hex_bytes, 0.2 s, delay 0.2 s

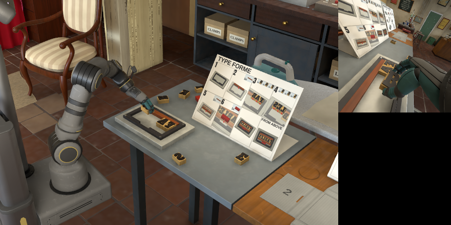R -92 947 1536, 33 91 26, 62 0 -78, 45, tips 12 9 104, 17 67 105, 3 67 106. Base. Camera 1044, 0 53 84, 100 0 0

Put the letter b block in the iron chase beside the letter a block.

8057FF803800800800A05800800800800800800800800800794AA6691
